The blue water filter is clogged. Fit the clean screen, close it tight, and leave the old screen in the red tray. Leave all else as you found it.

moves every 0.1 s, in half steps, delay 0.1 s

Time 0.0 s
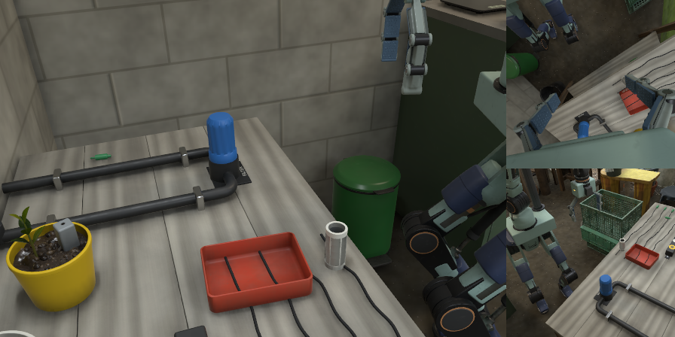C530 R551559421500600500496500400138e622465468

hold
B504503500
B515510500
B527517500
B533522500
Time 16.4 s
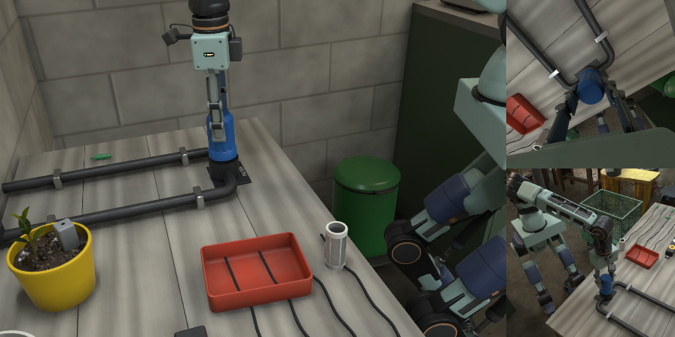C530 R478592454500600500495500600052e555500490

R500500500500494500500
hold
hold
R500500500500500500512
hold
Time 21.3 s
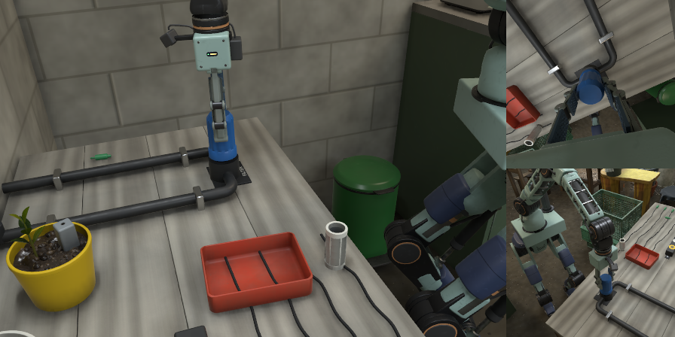C530 R478592454500600500495500600052e561493447

R500500500500494500490
R500498500500470500500
R500498500500442500500
R500496500500416500500
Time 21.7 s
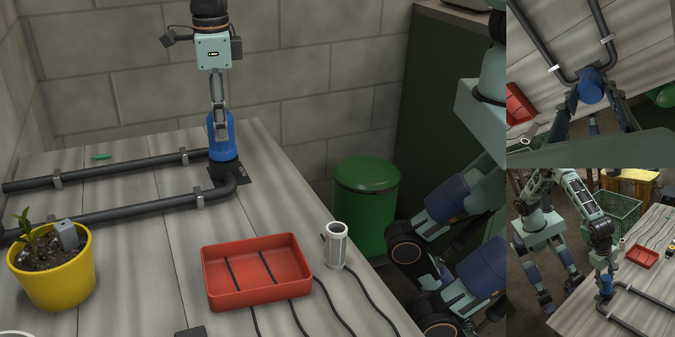C530 R478592454500600500480500598052e561493449

R500496500500398500500
R500494500498392501500
R500494500498388501500
R502494499498388501500
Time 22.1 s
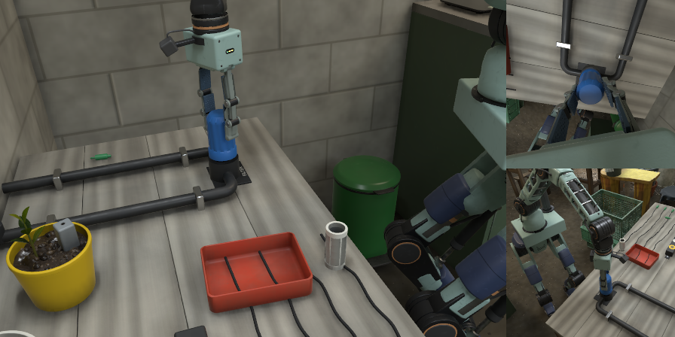C530 R478592455500600500418500558052e561491454

R502494499498390501500
R502494499500390500500
R502494499500388500500
R502494499497388500500
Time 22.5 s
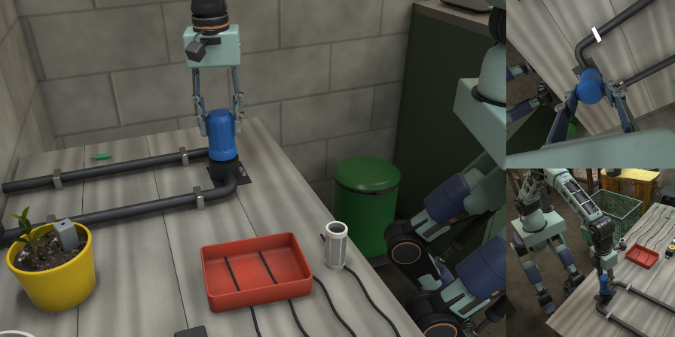C530 R478592454500600501402500479052e561491459

R502494499497388500500
R502494499499388498500
R502494499500388500500
R502494499499388498500
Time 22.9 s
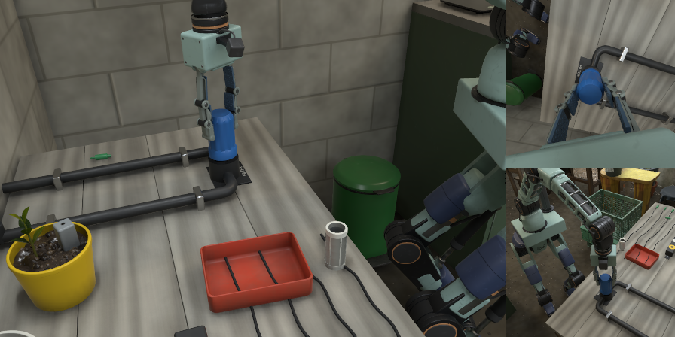C530 R478592454500600500451500413052e560491465

R502494499499390498500
R503494500499388498500
R503494500497388500500
R503494500497390500500
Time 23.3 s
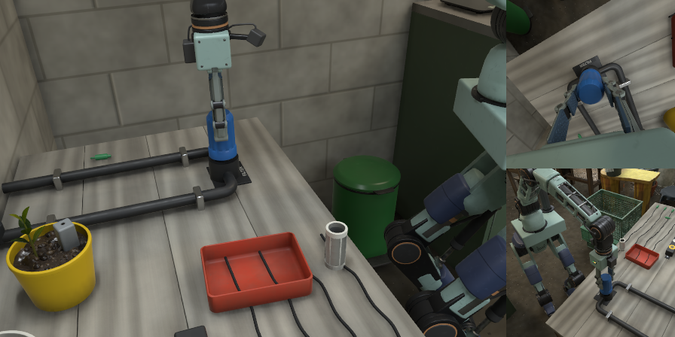C530 R478592454500600500531500405052e559491470

R503494500499388498500e495506535
R503494500499390498500
R503494500499388498500
R501494502499388498500
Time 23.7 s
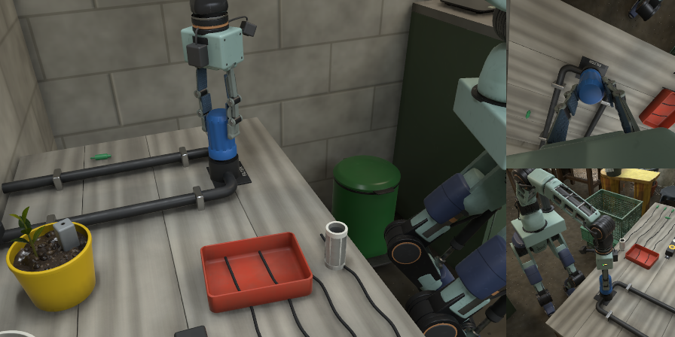C530 R478592454500600501591501459052e558493477

R501494502499388498500
R501494502499388498500
R501494502499388498500
R501494502499388498500
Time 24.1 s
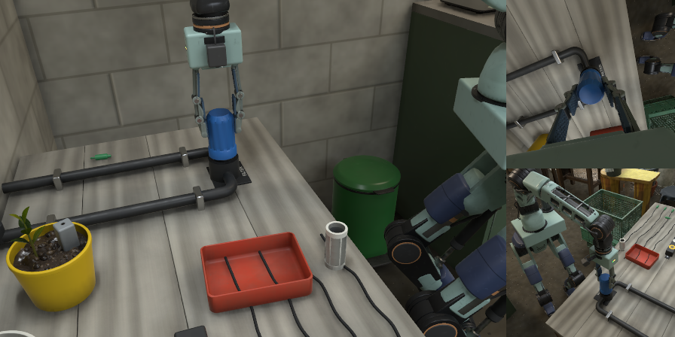C530 R478592454499600500592500540052e558495483

R500494500499388498500
R500494500502390499500
R500494500500392500500
R500494500500406500500
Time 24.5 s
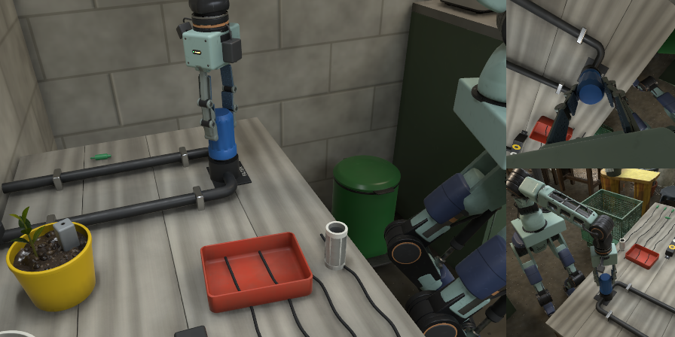C530 R478592454500600500532500595052e556498488

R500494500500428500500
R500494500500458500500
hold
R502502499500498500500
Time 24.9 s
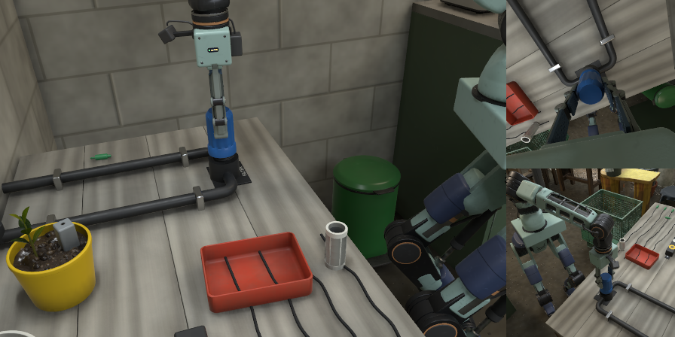C530 R478591454500600500488500599052e556499490

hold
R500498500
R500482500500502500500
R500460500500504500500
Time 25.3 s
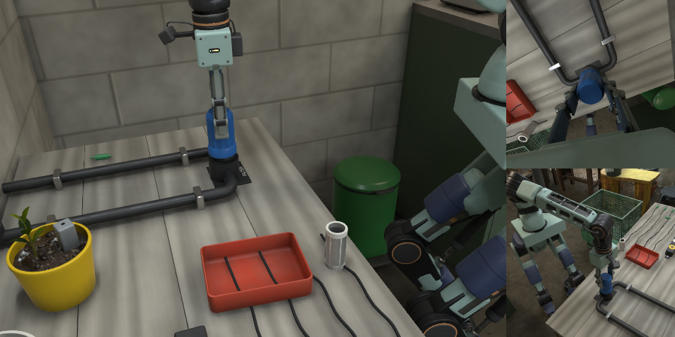C530 R478590454500600500488500599052e556498490

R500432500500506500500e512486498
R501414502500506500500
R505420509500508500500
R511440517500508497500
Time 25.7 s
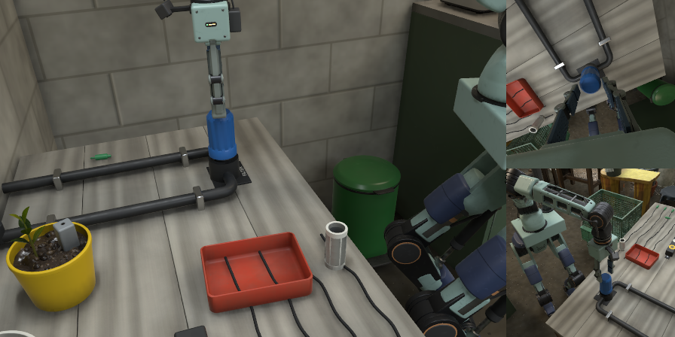C530 R478575455499600500492500600049e560494489

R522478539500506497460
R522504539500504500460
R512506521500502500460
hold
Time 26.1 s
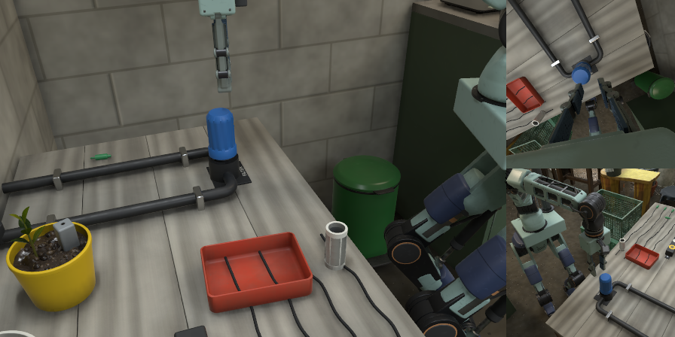C530 R482571461500600500496500600031e564491492

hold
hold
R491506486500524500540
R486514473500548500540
